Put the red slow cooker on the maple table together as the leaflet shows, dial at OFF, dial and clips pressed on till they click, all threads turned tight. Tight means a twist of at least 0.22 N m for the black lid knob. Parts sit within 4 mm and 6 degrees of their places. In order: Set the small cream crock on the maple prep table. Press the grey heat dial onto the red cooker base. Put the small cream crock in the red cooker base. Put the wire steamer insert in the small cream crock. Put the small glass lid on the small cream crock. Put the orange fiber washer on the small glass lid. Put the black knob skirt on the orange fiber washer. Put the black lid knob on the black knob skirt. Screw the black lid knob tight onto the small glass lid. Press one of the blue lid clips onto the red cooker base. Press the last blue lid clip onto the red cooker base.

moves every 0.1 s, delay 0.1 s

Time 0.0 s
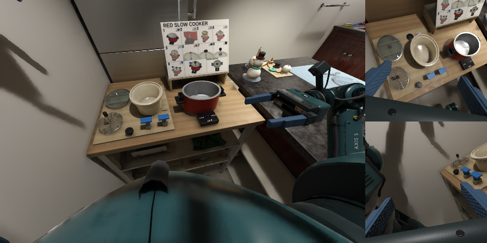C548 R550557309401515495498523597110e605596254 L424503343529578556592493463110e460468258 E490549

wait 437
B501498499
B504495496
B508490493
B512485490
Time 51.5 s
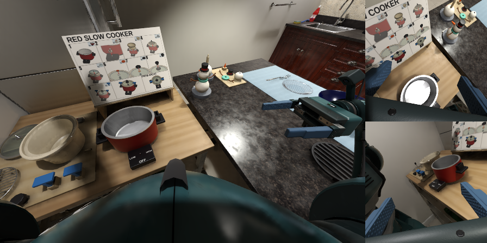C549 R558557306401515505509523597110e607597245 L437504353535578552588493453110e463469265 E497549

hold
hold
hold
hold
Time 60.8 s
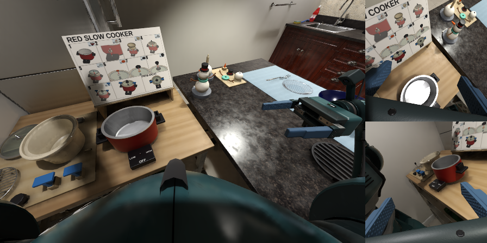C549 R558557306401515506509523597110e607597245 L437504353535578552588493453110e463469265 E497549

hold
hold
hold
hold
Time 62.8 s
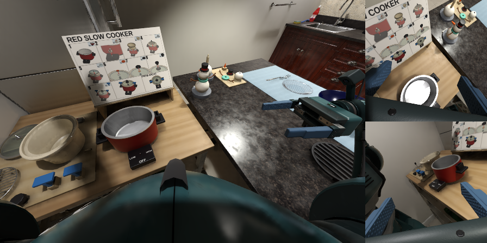C549 R558557306401515506509523597110e607597245 L437504353535578552588493453110e463469265 E497549

hold
hold
hold
hold
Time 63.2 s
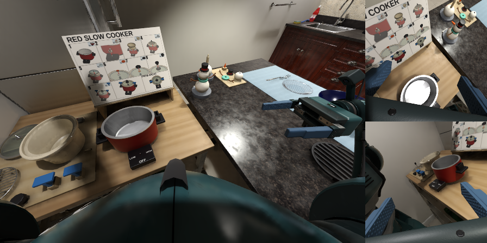C549 R558557306401515506509523597110e607597245 L437504353535578552588493453110e463469265 E497549

hold
hold
hold
hold
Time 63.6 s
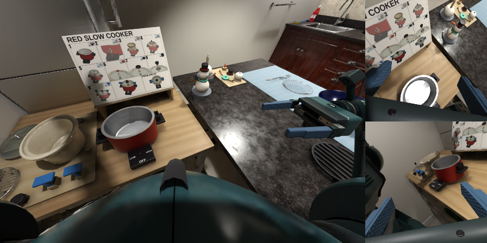C549 R558557306401515506509523597110e607597245 L437504353535578552588493453110e463469265 E497549

hold
hold
hold
hold
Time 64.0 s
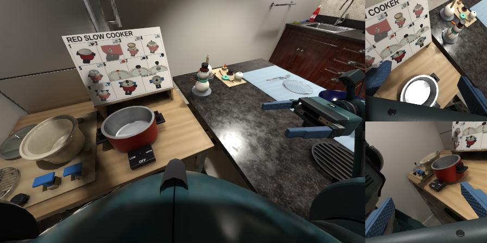C549 R558557306401515506509523597110e607597245 L437504353535578552588493453110e463469265 E497549

hold
hold
hold
hold
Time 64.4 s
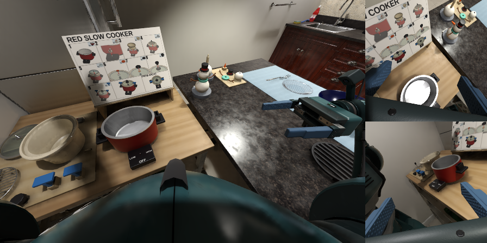C549 R558557306401515506509523597110e607597245 L437504353535578552588493453110e463469265 E497549

hold
hold
hold
hold
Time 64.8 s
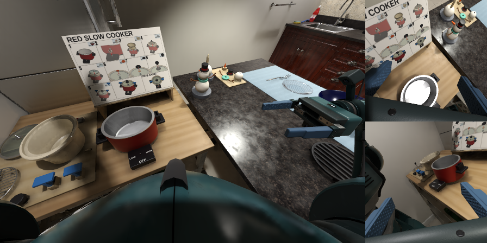C549 R558557306401515506509523597110e607597245 L437504353535578552588493453110e463469265 E497549

hold
hold
hold
hold
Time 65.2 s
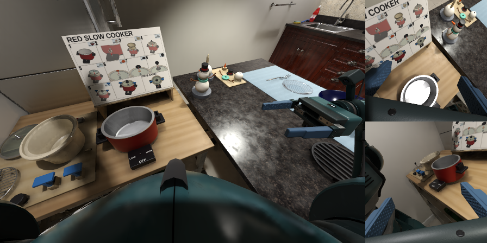C549 R558557306401515506509523597110e607597245 L437504353535578552588493453110e463469265 E497549

hold
hold
hold
hold
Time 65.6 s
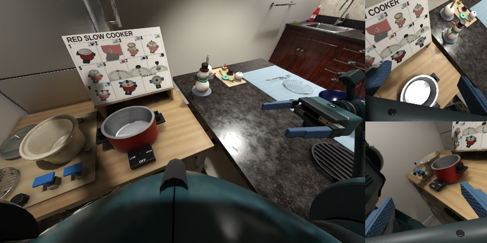C549 R558557306401515506509523597110e607597245 L437504353535578552588493453110e463469265 E497549

hold
hold
hold
hold
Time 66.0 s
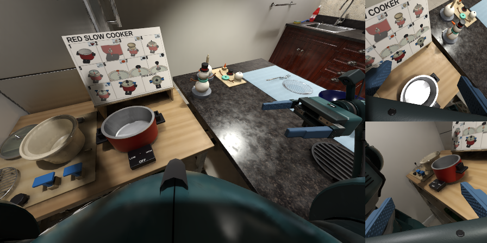C549 R558557306401515506509523597110e607597245 L437504353535578552588493453110e463469265 E497549

hold
hold
hold
hold
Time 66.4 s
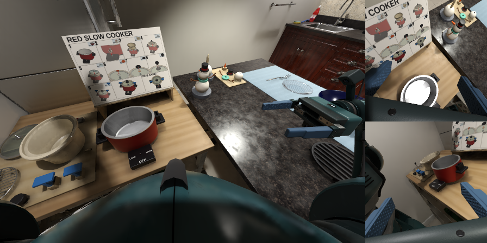C549 R558557306401515506509523597110e607597245 L437504353535578552588493453110e463469265 E497549

hold
hold
hold
hold
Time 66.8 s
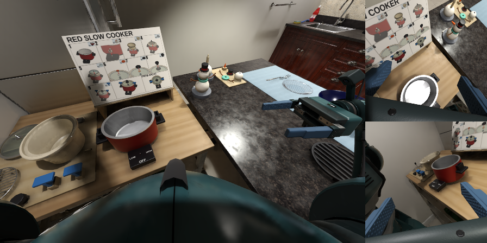C549 R558557306401515506509523597110e607597245 L437504353535578552588493453110e463469265 E497549

hold
hold
hold
hold
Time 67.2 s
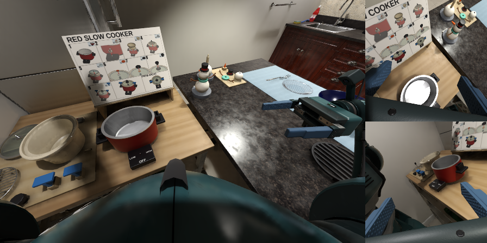C549 R558557306401515506509523597110e607597245 L437504353535578552588493453110e463469265 E497549

hold
hold
hold
hold
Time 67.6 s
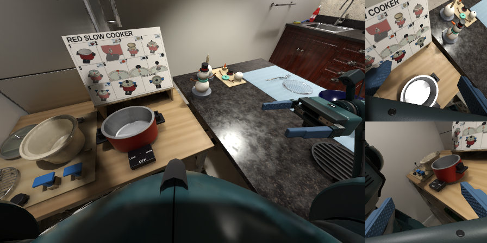C549 R558557306401515506509523597110e607597245 L437504353535578552588493453110e463469265 E497549

hold
hold
hold
hold
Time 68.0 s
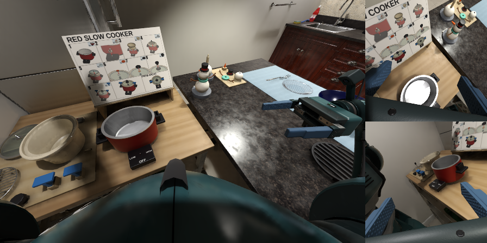C549 R558557306401515506509523597110e607597245 L437504353535578552588493453110e463469265 E497549

hold
hold
hold
hold
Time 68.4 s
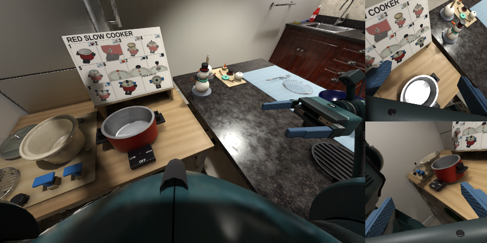C549 R558557306401515505509523597110e607597245 L437504353535578552588493453110e463469265 E497549

hold
hold
hold
hold
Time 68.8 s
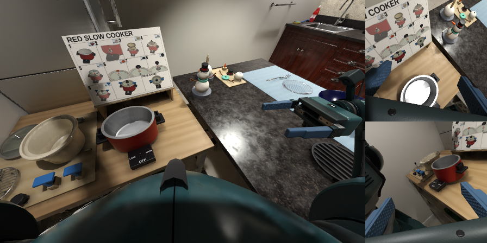C549 R558557306401515505509523597110e607597245 L437504353535578552588493453110e463469265 E497549

hold
hold
hold
hold
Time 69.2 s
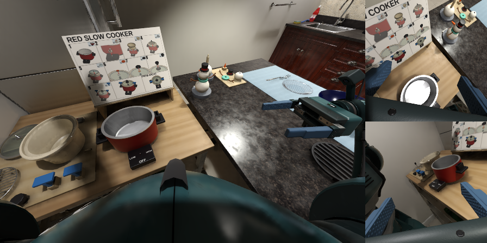C549 R558557306401515505509523597110e607597245 L437504353535578552588493453110e463469265 E497549

hold
hold
hold
hold
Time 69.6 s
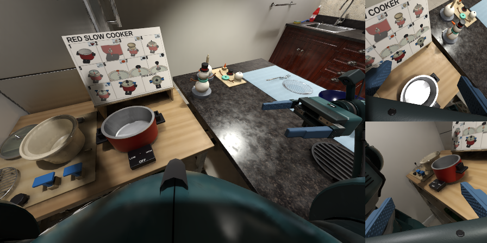C549 R558557306401515506509523597110e607597245 L437504353535578552588493453110e463469265 E497549

hold
hold
hold
hold
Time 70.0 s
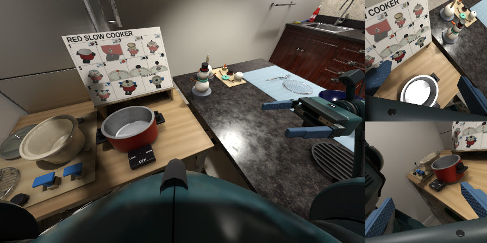C549 R558557306401515506509523597110e607597245 L437504353535578552588493453110e463469265 E497549

hold
hold
hold
hold
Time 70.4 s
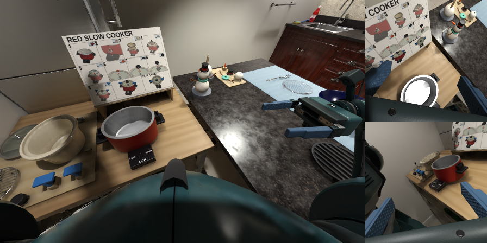C549 R558557306401515506509523597110e607597245 L437504353535578552588493453110e463469265 E497549

hold
hold
hold
hold
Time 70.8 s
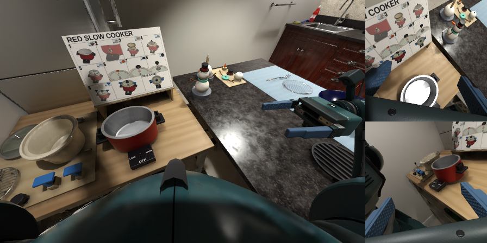C549 R558557306401515506509523597110e607597245 L437504353535578552588493453110e463469265 E497549

hold
hold
hold
hold
